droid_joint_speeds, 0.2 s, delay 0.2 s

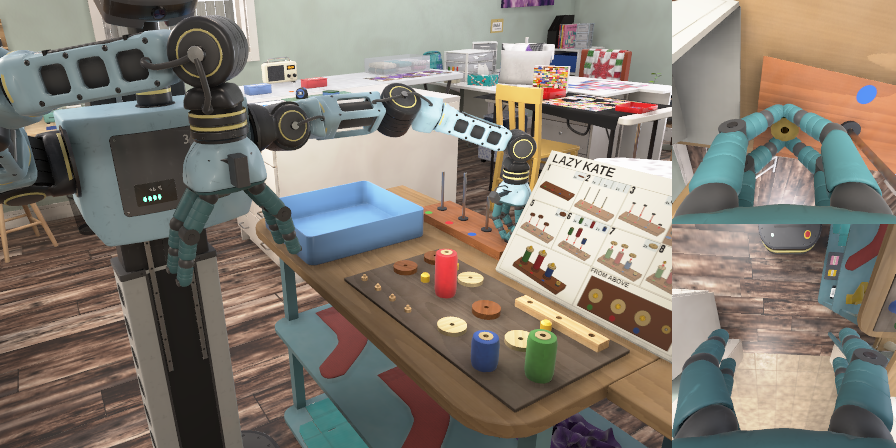R joints 120 13 -101 68 119 -97 -36, 508 -43 1154, 0 0 -100, 0 100 0, 112, tips 19 -66 131, 19 66 131, -19 66 131, -19 -66 131. L joints 11 94 -52 41 125 -68 -52, 222 769 870, 0 0 -100, -99 -10 0, 0, tips 20 5 131, 19 -6 131, -19 -3 131, -19 6 131. Torso joints 703. Base. Camera 1049 -229 1408, -80 48 -37, 53 85 -5

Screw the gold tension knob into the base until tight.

[0.00, 0.01, 0.00, 0.01, 0.00, 0.00, 0.00, 0.00, 0.000, 0.000, 0.000, 0.000, 0.000, 0.000, 0.000, 0.000, 0.000, 0.000, 0.000, 0.000, 0.08, 0.02, -0.09, 0.03, 0.02, 0.00, -2.08, 1.00, 0.000, 0.000, 0.000, 0.000, 0.000, 0.000, 0.000, 0.000, 0.000, 0.000, -0.007, -0.002, 0.000, 0.000, 0.000, 0.00]
